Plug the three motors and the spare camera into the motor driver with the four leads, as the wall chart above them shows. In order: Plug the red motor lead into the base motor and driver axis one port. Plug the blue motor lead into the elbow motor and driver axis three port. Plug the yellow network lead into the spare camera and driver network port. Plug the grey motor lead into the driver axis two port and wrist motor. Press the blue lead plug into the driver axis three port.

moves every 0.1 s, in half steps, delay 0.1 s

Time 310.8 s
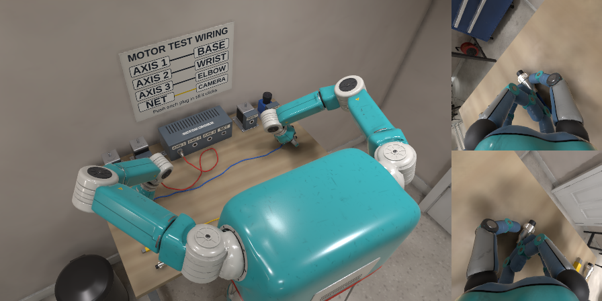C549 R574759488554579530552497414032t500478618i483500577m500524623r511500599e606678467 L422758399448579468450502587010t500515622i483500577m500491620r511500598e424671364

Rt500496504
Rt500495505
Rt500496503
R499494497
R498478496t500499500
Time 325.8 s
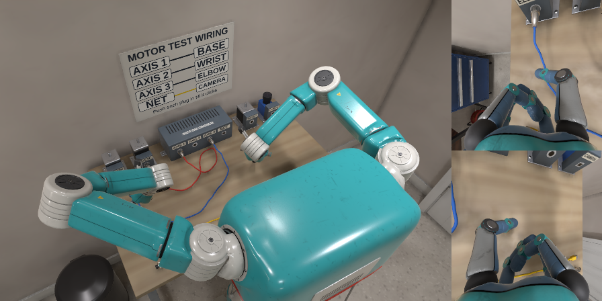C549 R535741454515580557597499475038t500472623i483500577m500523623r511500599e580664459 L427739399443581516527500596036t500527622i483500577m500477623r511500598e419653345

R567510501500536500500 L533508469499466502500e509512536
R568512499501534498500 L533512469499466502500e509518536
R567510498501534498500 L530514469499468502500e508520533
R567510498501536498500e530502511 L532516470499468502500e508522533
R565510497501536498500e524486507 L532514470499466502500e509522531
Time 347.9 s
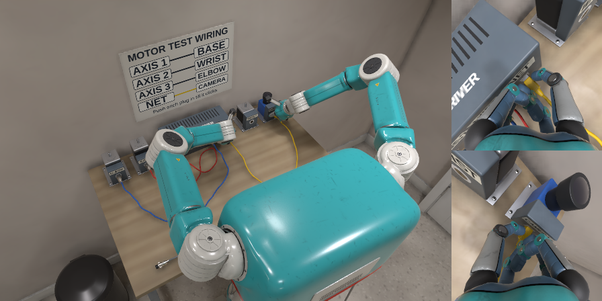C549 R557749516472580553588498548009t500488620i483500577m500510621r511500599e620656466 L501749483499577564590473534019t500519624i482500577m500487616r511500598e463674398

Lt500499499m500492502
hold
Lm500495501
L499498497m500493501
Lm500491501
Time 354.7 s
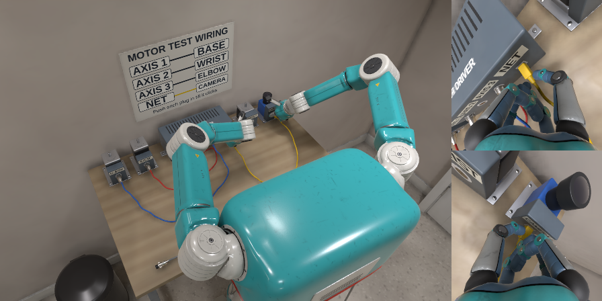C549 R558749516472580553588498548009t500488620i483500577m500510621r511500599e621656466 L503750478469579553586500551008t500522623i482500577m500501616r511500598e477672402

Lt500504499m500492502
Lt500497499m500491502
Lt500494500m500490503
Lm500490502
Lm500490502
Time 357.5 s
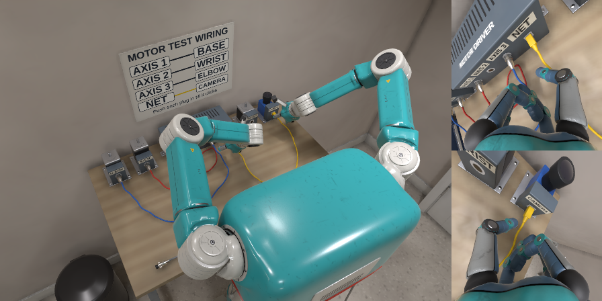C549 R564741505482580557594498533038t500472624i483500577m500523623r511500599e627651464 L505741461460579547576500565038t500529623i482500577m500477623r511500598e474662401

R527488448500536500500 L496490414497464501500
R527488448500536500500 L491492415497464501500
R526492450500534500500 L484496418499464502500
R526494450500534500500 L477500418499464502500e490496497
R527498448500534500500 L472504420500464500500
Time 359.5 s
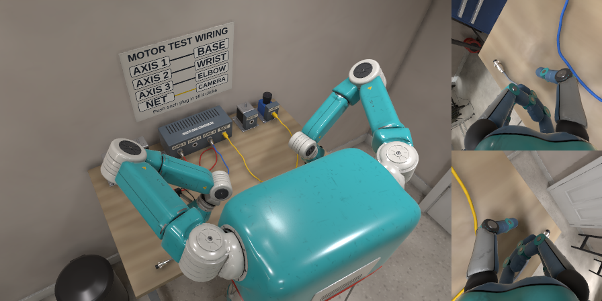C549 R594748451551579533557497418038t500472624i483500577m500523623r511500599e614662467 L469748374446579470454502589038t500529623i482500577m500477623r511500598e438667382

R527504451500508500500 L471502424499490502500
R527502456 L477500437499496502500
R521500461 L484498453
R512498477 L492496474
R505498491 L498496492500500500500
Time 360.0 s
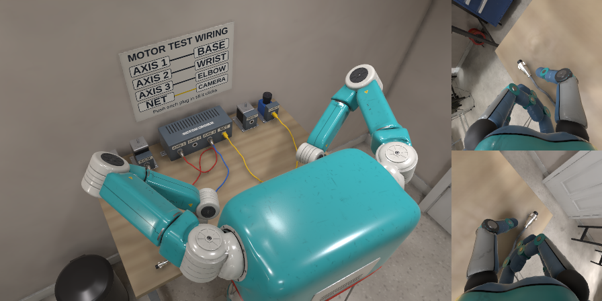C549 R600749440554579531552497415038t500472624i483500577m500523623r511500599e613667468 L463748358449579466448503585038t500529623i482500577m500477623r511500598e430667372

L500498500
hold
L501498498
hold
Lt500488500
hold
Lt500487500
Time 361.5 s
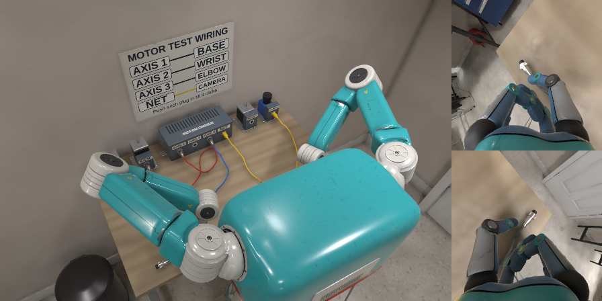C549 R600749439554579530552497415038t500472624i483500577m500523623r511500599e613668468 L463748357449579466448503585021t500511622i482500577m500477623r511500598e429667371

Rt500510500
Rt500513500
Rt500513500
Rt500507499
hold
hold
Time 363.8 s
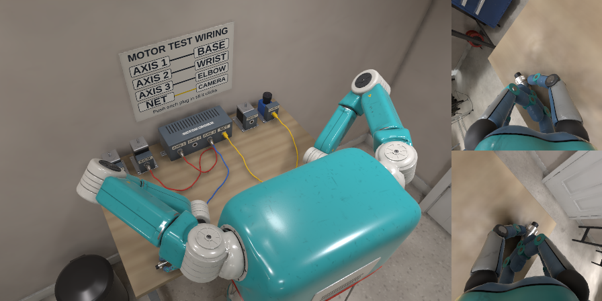C549 R608758443554579530552497414021t500489621i483500577m500523623r511500599e620672468 L456758354448579467449502586021t500511621i482500577m500477623r511500598e427670369

hold
hold
L501498498
R499496497 L504498498
hold
L501498498
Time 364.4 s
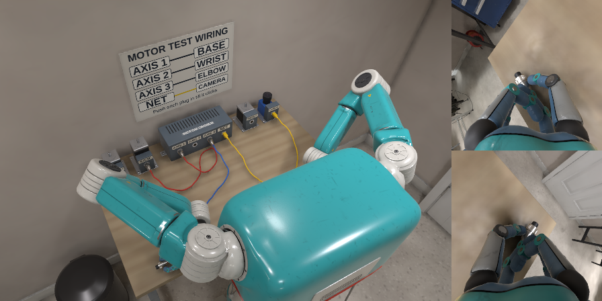C549 R608758443554579530552497414021t500489621i483500577m500523623r511500599e620672468 L456758354448579467449502586021t500511621i482500577m500477623r511500598e427670369

hold
hold
Lm500503500
Lm500507501
Lm500511497
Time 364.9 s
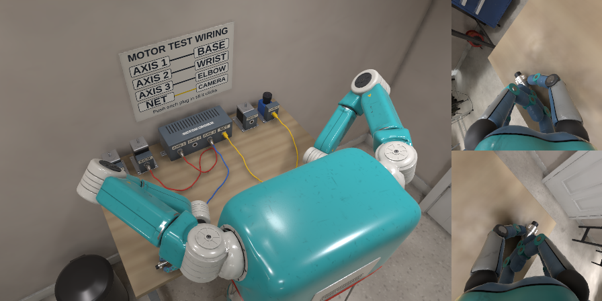C549 R608758443554579530552497414021t500489621i483500577m500523623r511500599e620672468 L456758354448579467449502586019t500511621i482500577m500478623r511500598e427671369

Lm500512496
Lm500513494
Lt500498499m500512495
Lt500495496m500512494
Lt500493495m500513492
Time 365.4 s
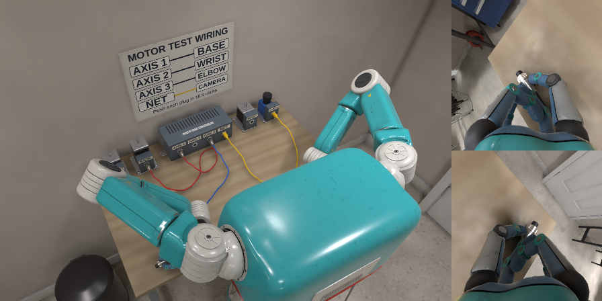C549 R608758443554579530552497414021t500489621i483500577m500523623r511500599e620672468 L456758354448579467449502586011t500513622i482500577m500489621r511500598e427671369

Lm500513492
hold
Lt500493496
hold
Rm500493501
Rm500489498
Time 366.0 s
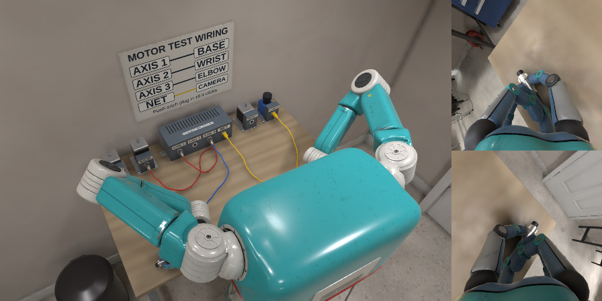C549 R608758443554579530552497414021t500489621i483500577m500523623r511500599e620672468 L456758354448579467449502586010t500514621i482500577m500491620r511500598e427671369

Rm500488497
Rm500487495
Rm500488494
Rt500504497m500487493
Rt500507495m500487492
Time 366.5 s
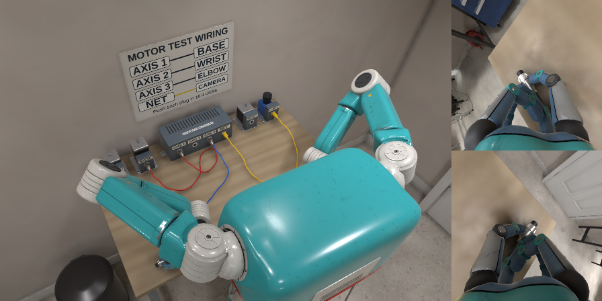C549 R608758443554579530552497414011t500486622i483500577m500510621r511500599e620672468 L456758354448579467449502586010t500514621i482500577m500491620r511500598e427671369

Rm500487492
Rm500487492
Rm500487492
hold
hold
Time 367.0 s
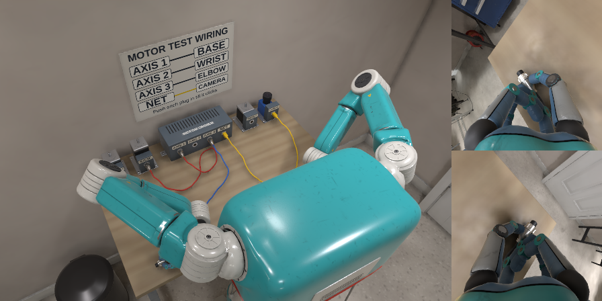C549 R608758443554579530552497414009t500486621i483500577m500509620r511500599e620672468 L456758354448579467449502586010t500514621i482500577m500491620r511500598e427671369

R493482512 L495482511
R484466526 L488466528
R474460538 L482460545
R467462548 L479462558500502500500
R462468554500492500500 L477466565500512500500
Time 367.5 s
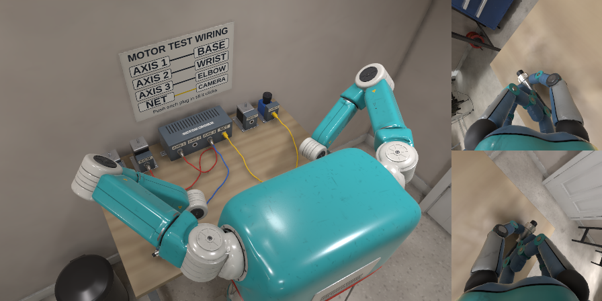C549 R603751449554579530552497414009t500486622i483500577m500509620r511500599e621666468 L453751362448579467449502586010t500514621i482500577m500491620r511500598e427664367

R460474555500484500500 L476472570502520501500
R460480555500476500500e488474497 L476476570501528503500e511472509
R459482557502468501500e488476497 L477480573500534500500e516470512
R459484557502464501500e492480498 L479482574500534500500e514476511
R459488557501464503500e495484497 L481484573502534501500
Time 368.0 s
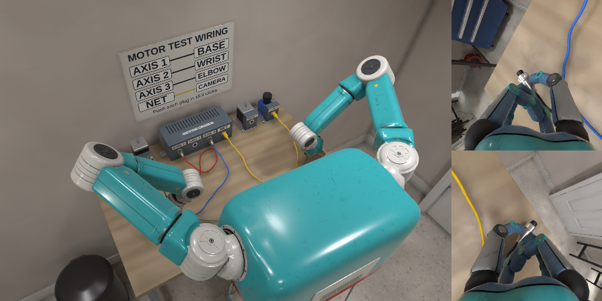C549 R593746464548579539566497425009t500486622i483500577m500509620r511500599e619658467 L447746380442579478468502595010t500514621i482500577m500491620r511500598e429655368

R458488554500464500500 L486486573502534501500
R457488551500464500500 L490484574502536501500
R455488547501464503500 L499486574502536501500
R455490543501464503500 L509486573502534501500
R455490536502464501500 L518486574500534500500
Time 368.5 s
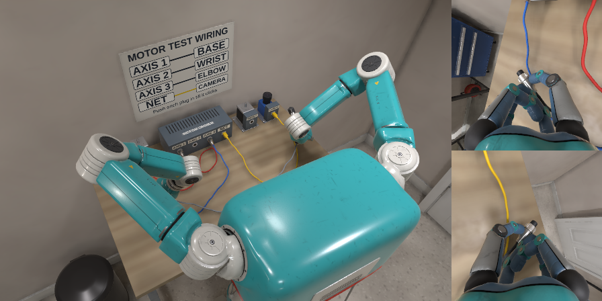C549 R579744480529580553589498454009t500486622i483500577m500509620r511500599e617655466 L444742403438578501504502600010t500514621i482500577m500491620r511500598e432651371

R454488530500464500500 L526486572501534498500
R455488524499464502500 L535488566503534499500e527490526
R456490518501464503500 L542488563502536501500
R459492510502464501500e494492499 L551490559502536501500
R457492505500464500500e488488497 L555490557501534498500
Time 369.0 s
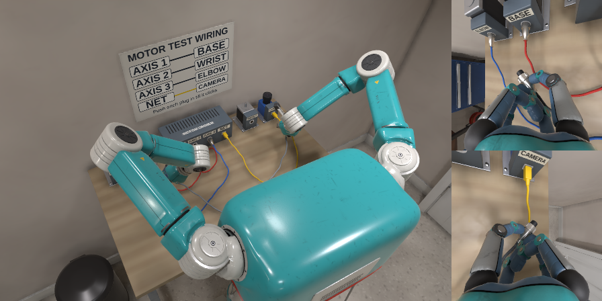C549 R567742488511580559599498483009t500486622i483500577m500509620r511500599e616653466 L451739421441578519533501594010t500514621i482500577m500491620r511500598e439649378

R456492499499464502500 L555492552500534500500
R457492497499464502500 L557494553502534501500
R459496498500466500500 L557500553501534498500
R458502500500466500500 L553504555501534498500
R456508504499464502500 L548510555500534500500e528512524
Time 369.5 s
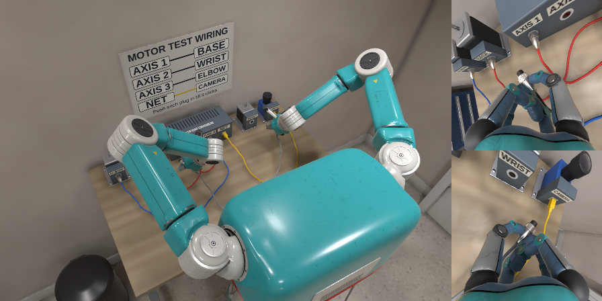C549 R553741488489580559598499520009t500485622i483500577m500508619r511500599e614651465 L468739439452579539564501577010t500514621i482500577m500491620r511500598e447650385

R457514509499464502500 L545516557502536501500e526516523
R459522513499464502500 L537526558503536499500e523524521
R461524518500466500500 L530534555501532498500e515536518
R468524518500474500500 L519532546500524500500e514532515
R477522514499484502500 L510526534500516500500e510528511
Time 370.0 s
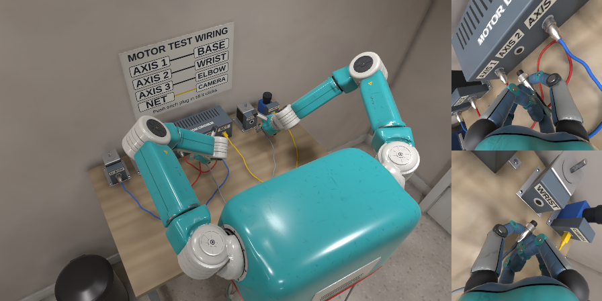C549 R541747492470581551586499551009t500485622i483500577m500508619r511500599e612655466 L478746455467578552585500553010t500514621i482500577m500491620r511500598e453656392

R489514507 L504516516e502516504
R496500502500498500500 L502502504501502498500
R499496497
hold
hold
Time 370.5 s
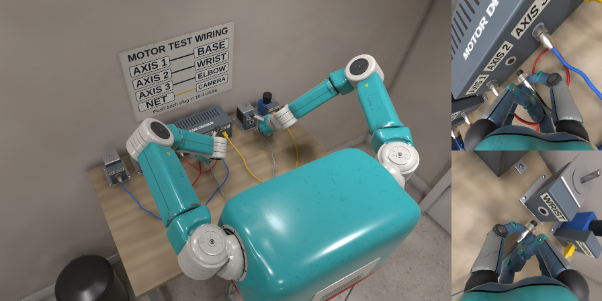C549 R539750494468581549583500555009t500485622i483500577m500508619r511500599e610657466 L479750459470578554587500549010t500514621i482500577m500491620r511500598e455660393

R497496505 L495496504498500499500
R492496514498498499500 L490494513495500497500
R489496519497496498500 L489494519495500497500
R490496517 L490496517
R492496514 L492498514498500499500
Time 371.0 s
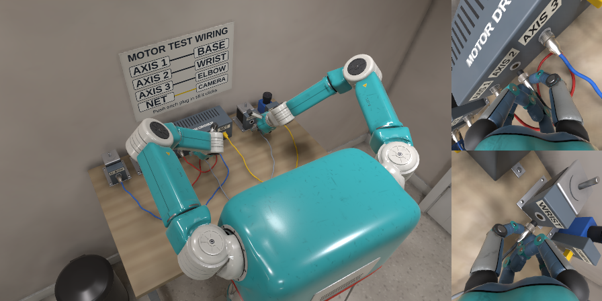C549 R537750497468582547582500557009t500486622i483500577m500508619r511500599e608657466 L477749462471581552587500549010t500514621i482500577m500491620r511500598e454659393

R493496512 L493496512
R495496511 L494496510
R495498511 L495496509
R496498507 L496496507
hold
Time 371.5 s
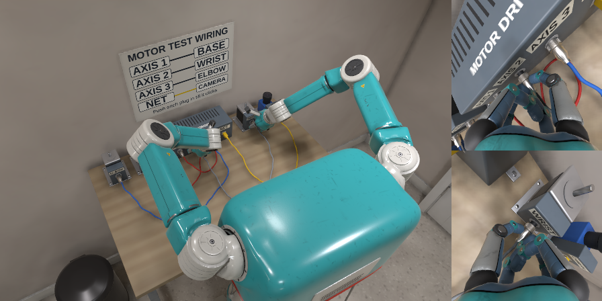C549 R535750500468582547582500557009t500485622i483500577m500508619r511500599e606657466 L475749465471581551587500549010t500514621i482500577m500491620r511500598e455660393

R496496502
hold
L498496503
R493496508 L495496509
R489496514 L491496515
R487496518e483496497 L490498517
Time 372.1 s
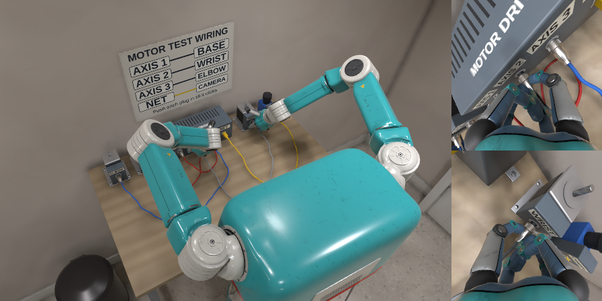C549 R535750500468582547582500557009t500485622i483500577m500507619r511500599e605658466 L475749465471581551587500549010t500514621i482500577m500491620r511500598e455661393

R486496519 L489498519
L490498517
hold
R494498506 L498498503
R499496497 L503498495
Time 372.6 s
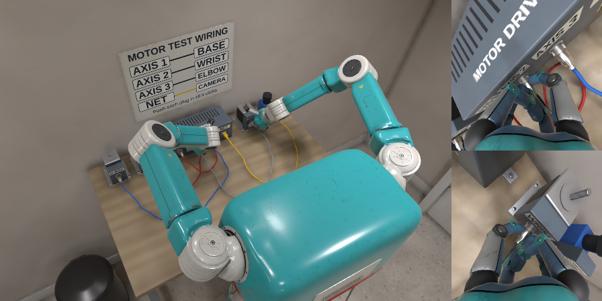C549 R535750502468582547582500557009t500485622i483500577m500508618r511500599e603657466 L474749467471581551587500549010t500513621i482500577m500490620r511500598e455662394

R501496494 L505498491
hold
hold
hold
Lt500498498m500506496
Lt500511501m500493500
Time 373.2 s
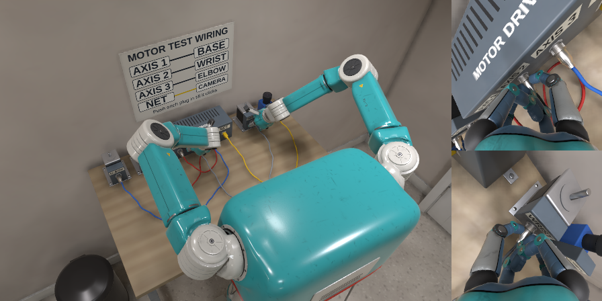C549 R535750501468582547582500557009t500486622i483500577m500508619r511500599e605657466 L474749466471581551587500549010t500514621i482500577m500491620r511500598e455661393

hold
L502496497m500493500
Lt500504500m500491501
Lm500490503
Lm500493503
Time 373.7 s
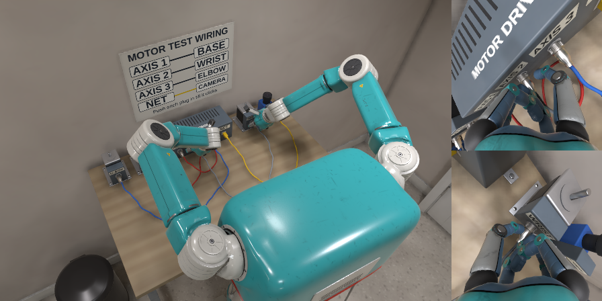C549 R535750501467582547582500557009t500486622i483500577m500508619r511500599e605657466 L475749466471581551587500549028t500525622i482500577m500483620r511500598e455661393

hold
hold
Rt500496500m500502499 Lm500500501
Rt500489501m500507500
hold
Rm500507499
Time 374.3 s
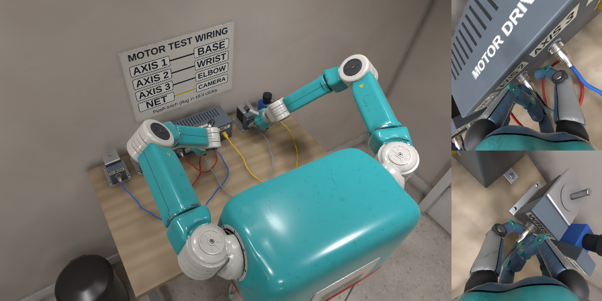C549 R535750501468582547582500557015t500482622i483500577m500510619r511500599e605657466 L475749466471581551587500549036t500525622i482500577m500476623r511500598e455661393

Rt500497500m500507500
Rm500510503
Rm500507504
Rm500504503
Rm500501502
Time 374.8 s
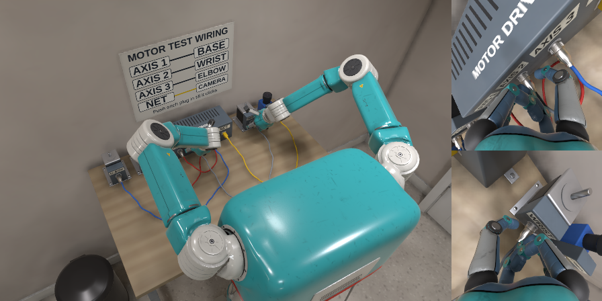C549 R535750501467582547582500557034t500474622i483500577m500522621r511500599e605657466 L475749466471581551587500549036t500525622i482500577m500476623r511500598e455661393

hold
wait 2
R507480488 L507480488
R513462475 L515462476
R522448460 L523448462e496454488
R527446451 L530446450e497450486
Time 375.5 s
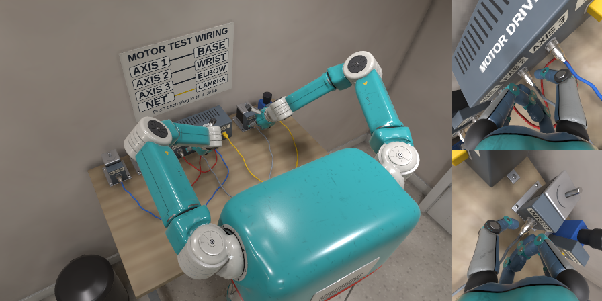C549 R537745498467582547582500557036t500474622i483500577m500523623r511500599e607654466 L477744462471581551587500549036t500525622i482500577m500476623r511500598e454658392

R532450447 L531450444e498452485
R533454445 L531456444e499458486
R529464452 L527464451e500468488
R521472461 L523472462e501476491
R512486479 L512486479
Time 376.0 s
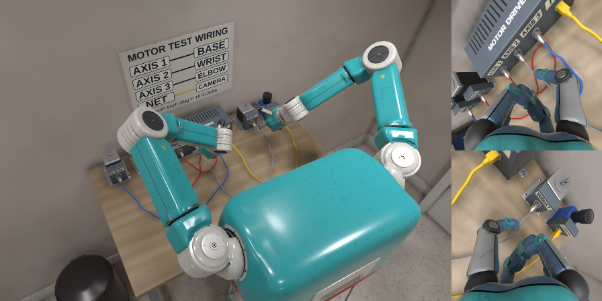C549 R545734484467582547582500557036t500474622i483500577m500523623r511500599e617644463 L485733449471581552587500549036t500525622i482500577m500476623r511500598e453645388

R504494493
hold
hold
L508502514
L513506533
